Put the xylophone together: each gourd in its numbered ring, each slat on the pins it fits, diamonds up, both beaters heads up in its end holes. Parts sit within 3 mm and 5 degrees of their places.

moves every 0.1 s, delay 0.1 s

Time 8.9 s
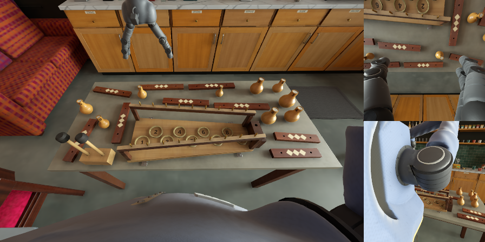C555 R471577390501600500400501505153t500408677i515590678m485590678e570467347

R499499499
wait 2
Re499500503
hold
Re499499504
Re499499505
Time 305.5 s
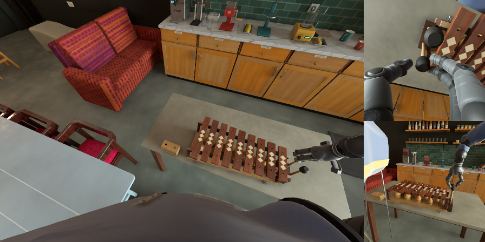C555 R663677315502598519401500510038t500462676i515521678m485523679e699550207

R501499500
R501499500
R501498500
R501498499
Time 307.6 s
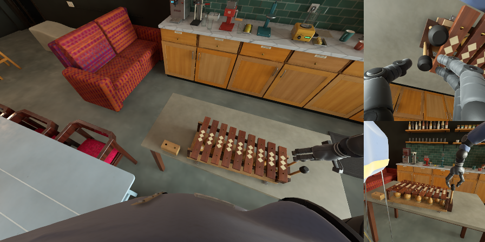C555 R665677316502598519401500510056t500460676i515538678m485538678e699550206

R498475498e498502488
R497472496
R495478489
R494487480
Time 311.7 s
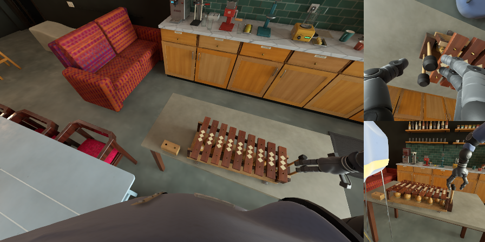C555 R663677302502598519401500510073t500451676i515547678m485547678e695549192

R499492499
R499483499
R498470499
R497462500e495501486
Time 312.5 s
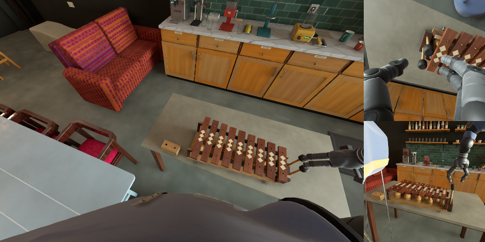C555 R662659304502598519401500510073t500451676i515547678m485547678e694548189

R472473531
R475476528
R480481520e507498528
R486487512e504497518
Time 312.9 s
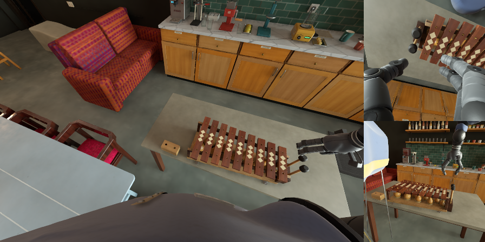C555 R651647316502598519401500510073t500451676i515547678m485547678e699549207

R492493504
hold
hold
hold
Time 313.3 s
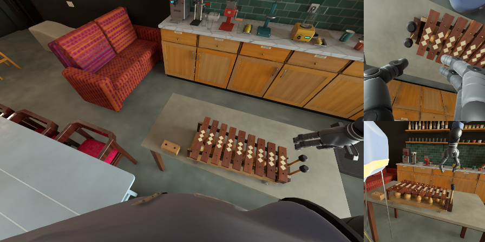C555 R649645318502598519401500510073t500451676i515547678m485547678e700548210

hold
hold
hold
hold
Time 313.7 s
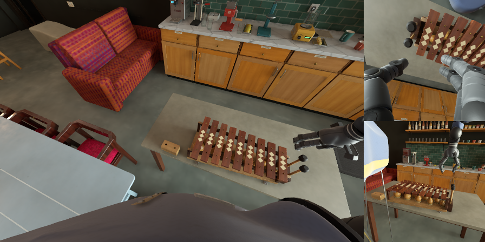C555 R649645318502598519401500510073t500451676i515547678m485547678e700548211

hold
hold
hold
hold
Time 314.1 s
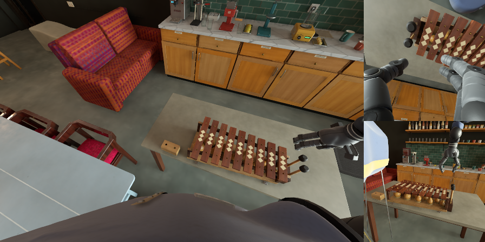C555 R649645318502598519401500510073t500451676i515547678m485547678e700548211

hold
hold
hold
hold
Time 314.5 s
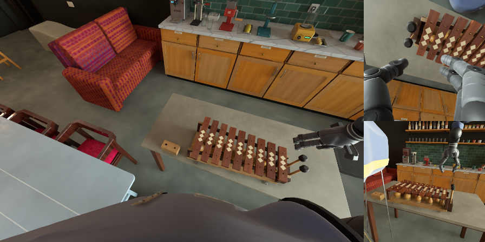C555 R649645318502598519401500510073t500451676i515547678m485547678e700548211

done
